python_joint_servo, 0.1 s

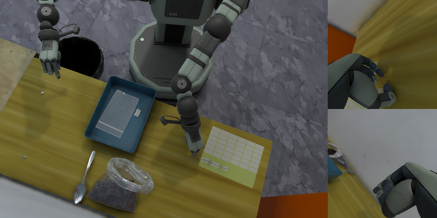R joints 151 102 67 116 53 4 -80, 488 -423 847, 62 13 -77, 77 6 63, 0, tips 18 37 68, 14 40 104, 5 37 62, -8 34 56. L joints 120 -21 20 46 49 -34 8, 671 54 710, 0 7 -100, -91 -41 -3, 10, tips 14 -24 91, 14 -56 92, 5 -36 62, -8 -34 55. Torso joints 407. Camera 890 -102 1715, -34 5 -94, -5 100 7
right.servo_j([2.639, 1.785, 1.163, 2.022, 0.917, 0.076, -1.393])
right.gripper.move(0.000)
right.move_thumb(0.018, 0.037, 0.068)
right.move_index(0.014, 0.040, 0.104)
right.move_middle(0.005, 0.037, 0.062)
right.move_ring(-0.008, 0.034, 0.056)
left.servo_j([2.086, -0.363, 0.357, 0.806, 0.853, -0.588, 0.135])
left.gripper.move(0.010)
left.move_thumb(0.014, -0.024, 0.091)
left.move_index(0.014, -0.056, 0.092)
left.move_middle(0.005, -0.036, 0.062)
left.move_ring(-0.008, -0.034, 0.055)
torso.move(0.407)

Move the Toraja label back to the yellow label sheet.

right.move_index(0.014, 0.040, 0.105)
left.servo_j([2.073, -0.354, 0.367, 0.798, 0.841, -0.572, 0.146])
left.gripper.move(0.013)
left.move_thumb(0.014, -0.021, 0.091)
left.move_index(0.015, -0.058, 0.092)
